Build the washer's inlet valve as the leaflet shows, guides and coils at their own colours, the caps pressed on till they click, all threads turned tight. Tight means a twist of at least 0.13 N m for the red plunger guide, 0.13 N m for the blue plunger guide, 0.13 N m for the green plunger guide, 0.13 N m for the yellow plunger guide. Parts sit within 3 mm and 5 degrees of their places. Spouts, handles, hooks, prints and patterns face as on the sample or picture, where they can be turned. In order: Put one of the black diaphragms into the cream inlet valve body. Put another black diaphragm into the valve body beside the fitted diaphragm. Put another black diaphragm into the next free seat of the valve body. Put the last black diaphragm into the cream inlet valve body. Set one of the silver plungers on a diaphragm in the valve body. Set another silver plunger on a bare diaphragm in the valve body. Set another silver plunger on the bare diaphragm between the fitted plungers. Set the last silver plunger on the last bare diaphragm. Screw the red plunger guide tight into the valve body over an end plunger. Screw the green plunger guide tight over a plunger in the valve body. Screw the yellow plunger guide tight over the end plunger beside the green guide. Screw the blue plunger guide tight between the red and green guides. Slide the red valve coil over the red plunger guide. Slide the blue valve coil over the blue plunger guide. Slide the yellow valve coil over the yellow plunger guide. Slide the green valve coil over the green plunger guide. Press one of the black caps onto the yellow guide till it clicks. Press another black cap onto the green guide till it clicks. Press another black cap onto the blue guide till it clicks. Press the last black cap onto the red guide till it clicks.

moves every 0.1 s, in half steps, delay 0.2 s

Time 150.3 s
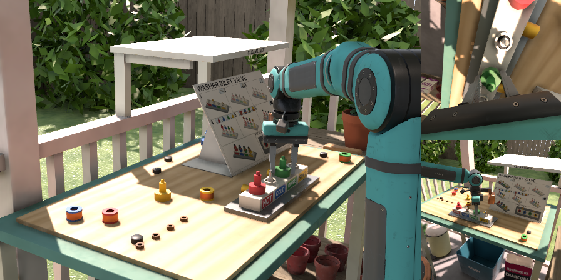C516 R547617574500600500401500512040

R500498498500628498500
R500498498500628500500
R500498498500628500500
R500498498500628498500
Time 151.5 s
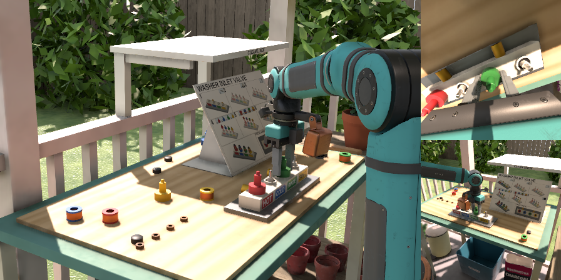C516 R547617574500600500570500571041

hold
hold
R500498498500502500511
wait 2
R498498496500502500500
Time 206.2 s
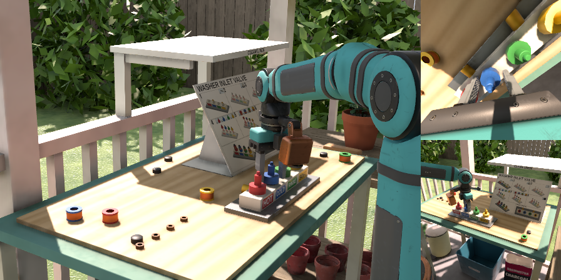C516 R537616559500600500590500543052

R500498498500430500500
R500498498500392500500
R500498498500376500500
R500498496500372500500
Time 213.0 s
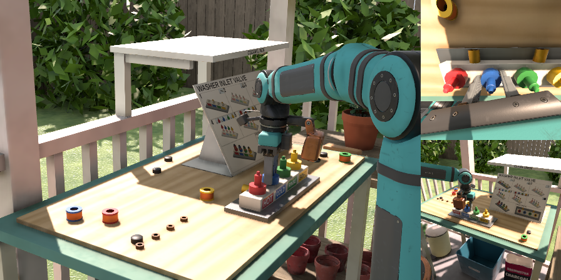C516 R537617559499600500543500590041

R502496498498582500500
R502496498500538500500
hold
hold
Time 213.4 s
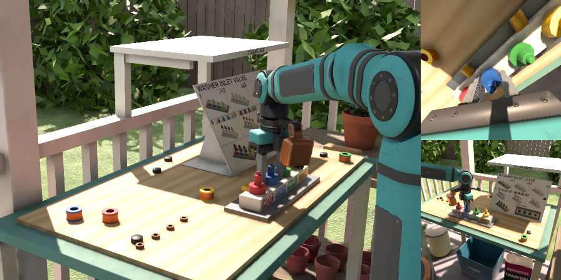C516 R537617559500600500590500544041

hold
R502496498500500500511
hold
hold
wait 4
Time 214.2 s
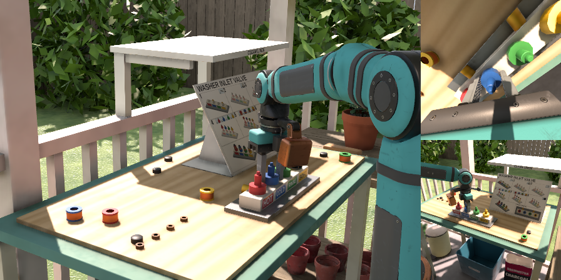C516 R537617559500600500590500543041

hold
R500498498500474500500
R500498498500430500500
R500498498500392500500
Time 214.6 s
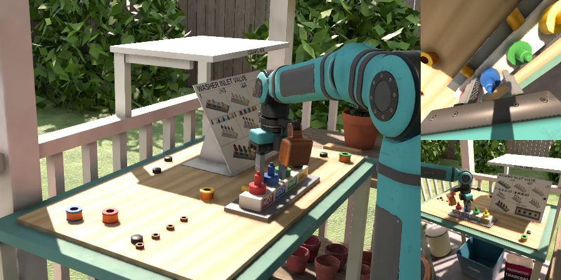C516 R537617559500600500590500544052

R498498498500376500500
R498498498500372500500
R500498498500372500500
R500498496500372500500
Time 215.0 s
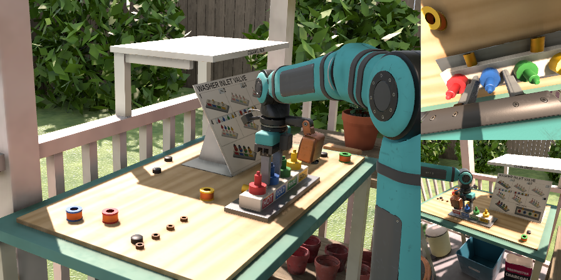C516 R537617559500600500543500590052

R500496496502372500500
R500496498502372502500
R500498498500372502500
R500498498500372500500
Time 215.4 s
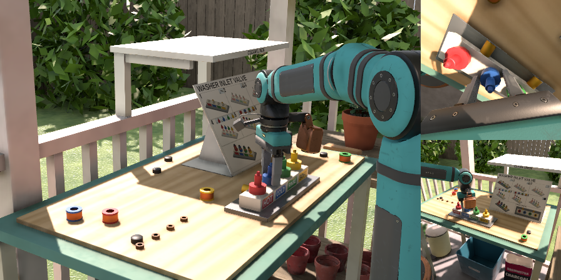C516 R537617559500600500462500592052

R500498498502372500500
R500496498502372500500
R500498498500372500500
R500498498500372500500
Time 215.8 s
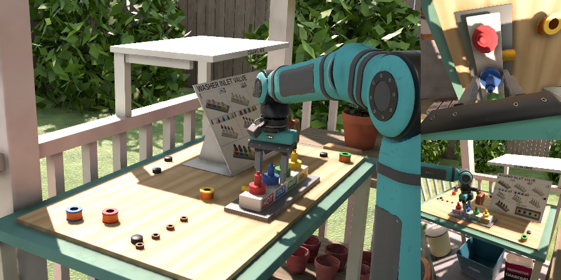C516 R537617559500600500403500523052

R500498498500370502500
R500498498500372502500
R500498498500372502500
R500498498500372500500
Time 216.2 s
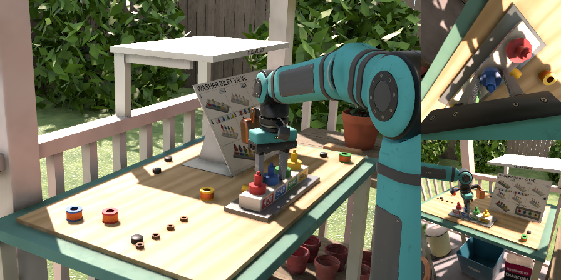C516 R537617559500600500418500443052

R500496498500372500500
R500498498500372500500
R500498498500372502500
R500498498500372502500
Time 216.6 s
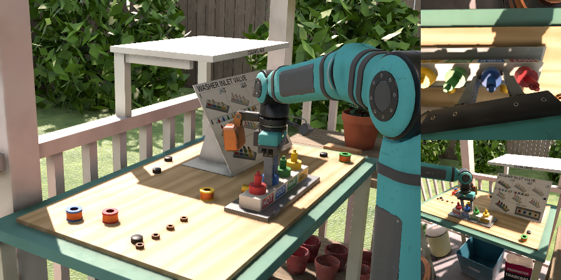C516 R537617559500600500477500403052

R500496498500372500500
R500498498500372500500
R500498498500372500500
R500498498500372500500
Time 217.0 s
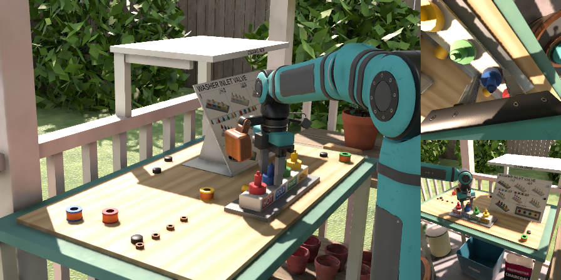C516 R537617559500600500557500418052

R500498498500372500500
R500498498500396500500
R500498498500440500500
hold
